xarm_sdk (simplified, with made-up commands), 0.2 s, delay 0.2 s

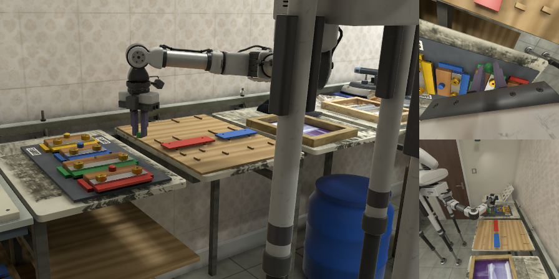R 726 148 93, -1 -1 -100, -86 -50 1, 19. Base. Camera -467 753 478, 78 -56 -29, -58 -82 3
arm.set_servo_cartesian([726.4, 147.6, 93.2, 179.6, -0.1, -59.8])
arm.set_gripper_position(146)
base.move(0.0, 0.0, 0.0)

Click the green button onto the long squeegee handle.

arm.set_servo_cartesian([734.2, 247.3, 90.8, 179.7, 0.6, -59.8])
arm.set_gripper_position(0)
